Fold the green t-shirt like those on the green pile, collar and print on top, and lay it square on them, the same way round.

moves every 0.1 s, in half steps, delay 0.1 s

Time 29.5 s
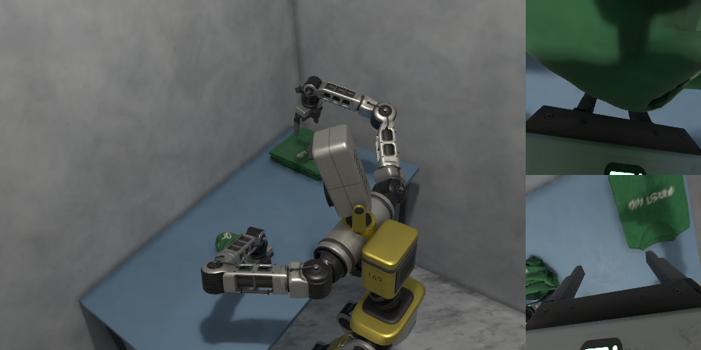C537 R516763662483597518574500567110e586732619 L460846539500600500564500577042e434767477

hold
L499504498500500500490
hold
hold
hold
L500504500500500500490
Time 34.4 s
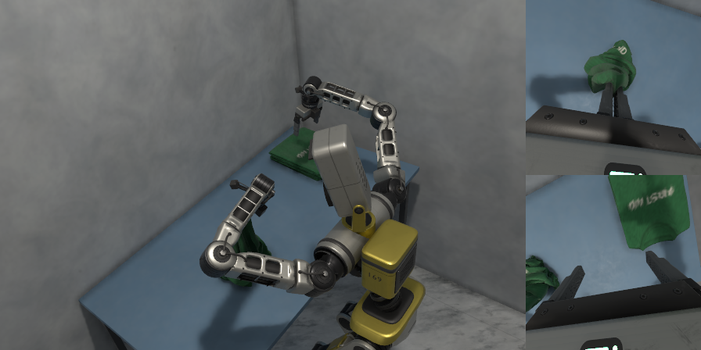C537 R516763662483597518574500567110e586732619 L454773545463588531564500577005e443733464

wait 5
R500498500 L500498500
R500488500e499492502 L500490500e502486499
R500474500e501478502 L500474500e502472499
R500462500e500464500 L500460500e500462500
R500450500e498456499 L500450500e502456501
R500446500e498454499 L500448500e502454501
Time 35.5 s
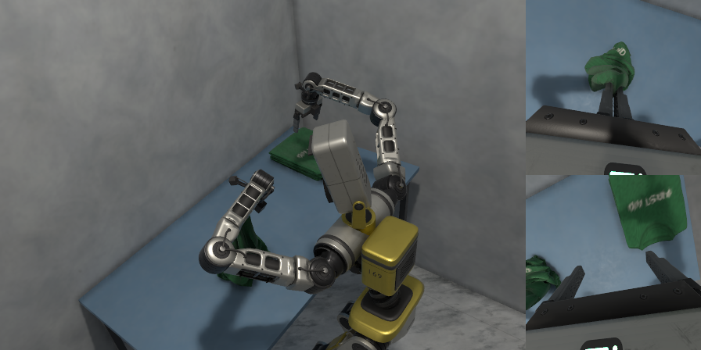C537 R516758662483597518574500567110e586727619 L454768545463588531564500577005e443728464

R500454500e500456500 L500454500e501456502
R500458500e500456500 L500458500e500456500
R500458500e500456500 L500458500e500456500
R500456500e500456500 L500454500e500456500
R500456500e500456500 L500454500e500456500
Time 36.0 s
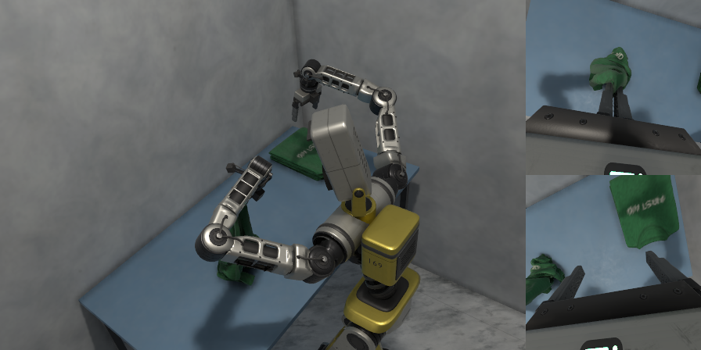C537 R516745662483597518574500567110e585715619 L454755545463588531564500577005e443715464

R500458500e500456500 L500456500e500456500
R500464500e502460501 L500464500e500458500
R500476500e505468503 L500476500e498466501
hold
hold
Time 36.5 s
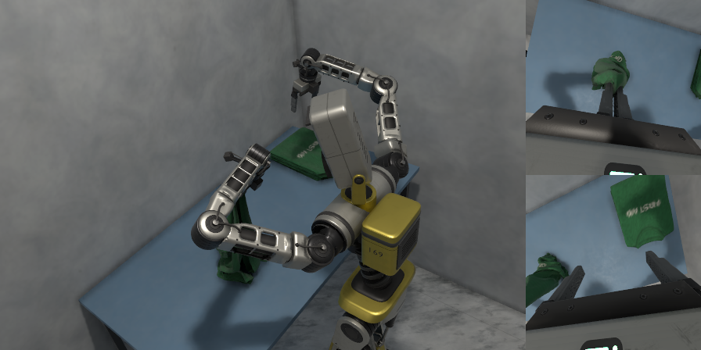C537 R516735662483597518574500567110e586704619 L454745545463588531564500577005e443704464

R500500500
hold
hold
hold
hold
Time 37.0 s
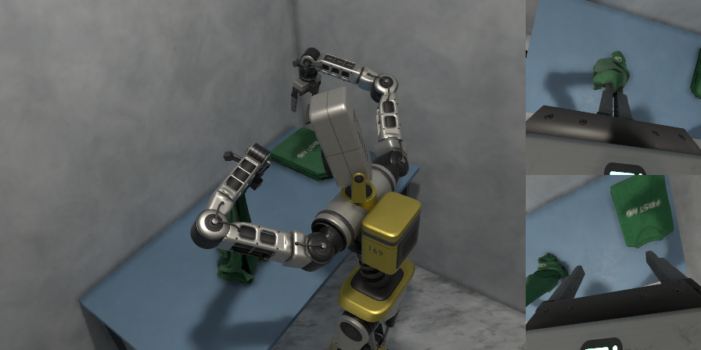C537 R516735662483597518574500567110e586704619 L454744545463588531564500577005e443704464

hold
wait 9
L499464504506500507500
L498430509510500512500
L498416509513500515500
L498418509513500515500
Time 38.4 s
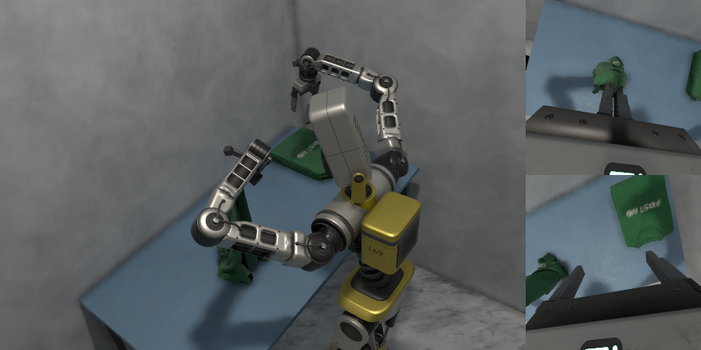C537 R516735662483597518574500567110e586703619 L454739546460585533564500577005e444702464

L498418507513500515500
L498418509513500515500e522468496
L498418509513498515500e524468497
L498418509513500515500e523474500
L498418509513500515500e521476500
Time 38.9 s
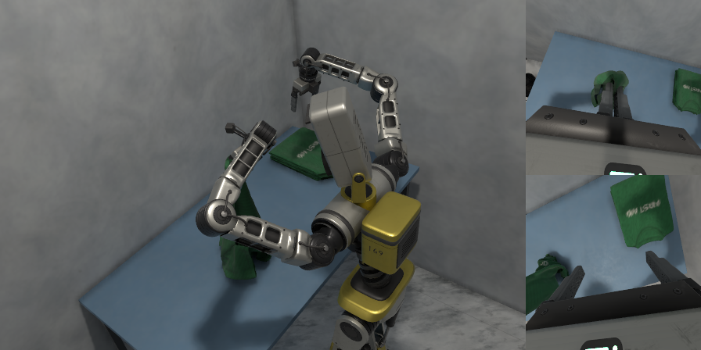C537 R516735662483597518574500567110e586703619 L453715548448574543563500577005e449694463

L496418509513500515500
L498418509513500515500
L498418507515500515500
L498416507515500516500
L498416509513500517500
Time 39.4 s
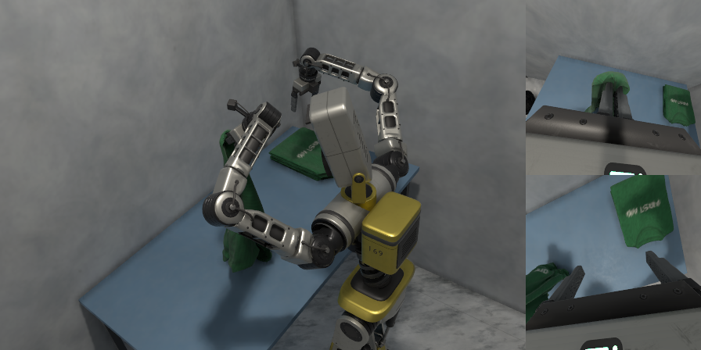C537 R516735662483597518574500567110e586704619 L453692550439561551564500577005e455688464

L500416508513500515500
L498418509513500515500
L498418509513500515500e526476505
L498416507513500515500
L500416506513500517500
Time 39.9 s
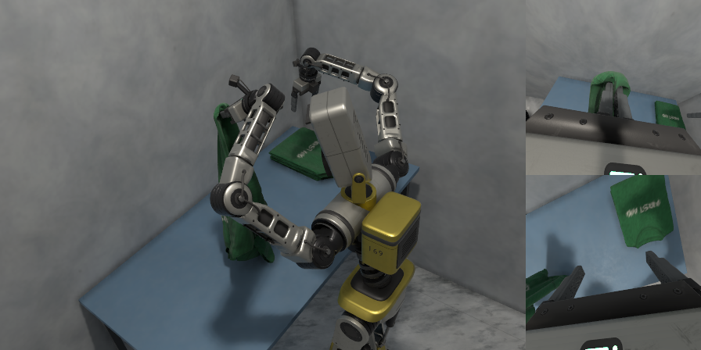C537 R516735662483597518574500567110e586703619 L452670553431545557564500577005e461681467

L500418508515500516500
L500418508515500515500
L500416506513500515500
L500416506513500515500
L500416508513500517500
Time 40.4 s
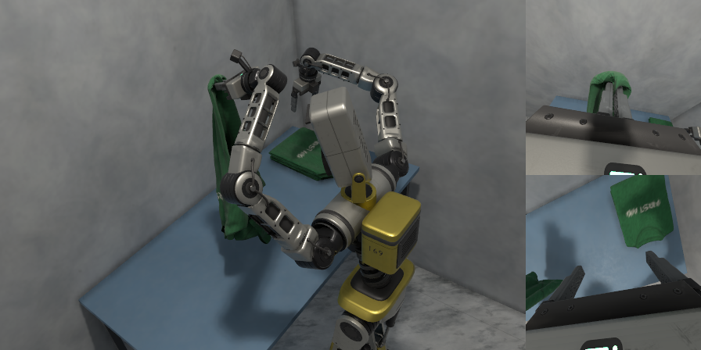C537 R516735662483597518574500567110e586703619 L452649554427530561564500577005e468676470

L500416508513500517500
L500422506513500515500
L501450502509500510500
hold
hold
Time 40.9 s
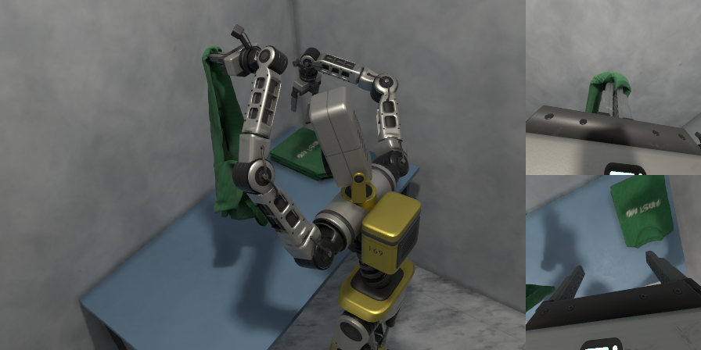C537 R516735662483597518574500567110e586703619 L452628556424513563564500577005e476673475

hold
hold
hold
hold
hold
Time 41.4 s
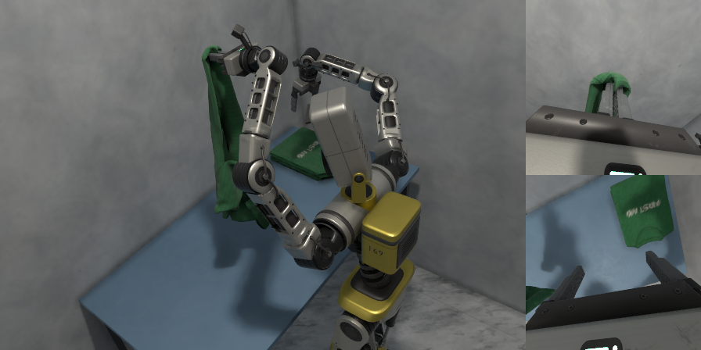C537 R516735662483597518574500567110e586703619 L452627556423512563564500577005e476673475

hold
hold
hold
hold
hold
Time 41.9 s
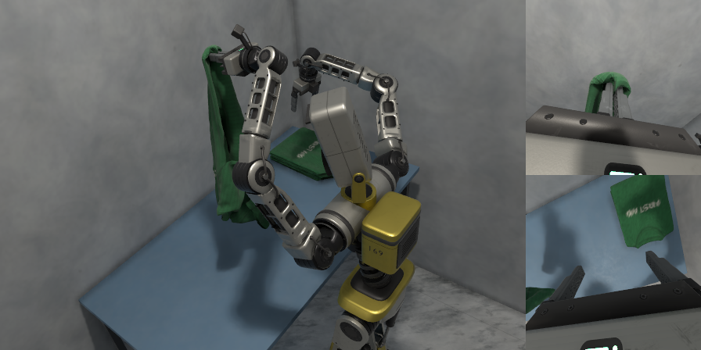C537 R516735662483597518574500567110e586703619 L452627556423512563564500577005e476673475

hold
hold
hold
hold
hold
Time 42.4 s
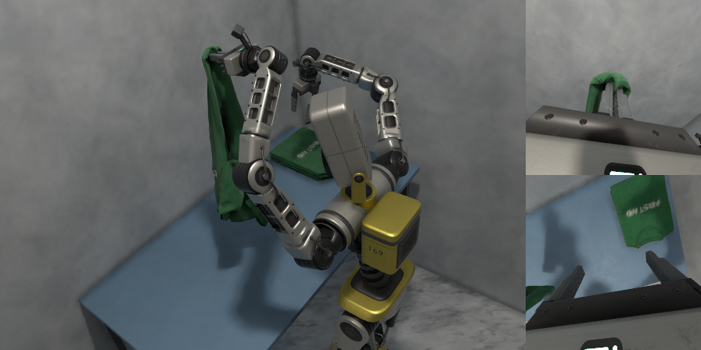C537 R516735662483597518574500567110e586703619 L452627556423512563564500577005e476673475

hold
hold
hold
hold
hold
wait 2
